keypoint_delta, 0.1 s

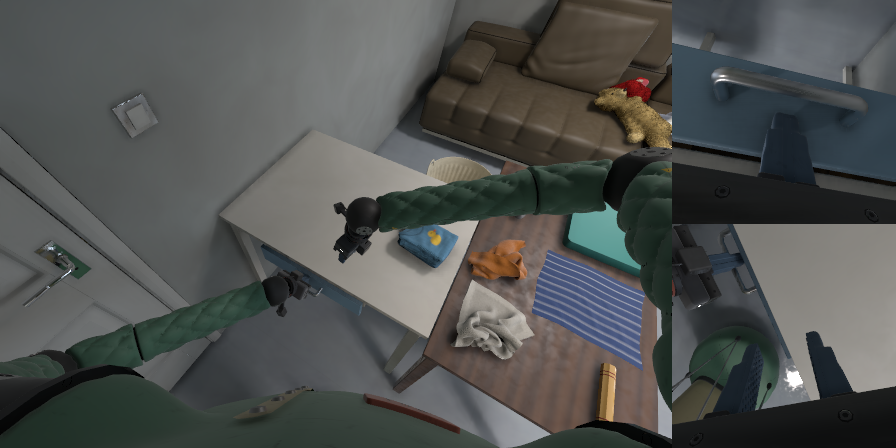R 35 749 443, -15 98 9, 67 3 74, 40. L -110 973 465, 34 77 53, -85 0 53, 0. Base. Head 6 53. Camera 1689, 0 81 59, 100 0 0

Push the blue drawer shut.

R500500500 L504500506501497502501497502 B500500500
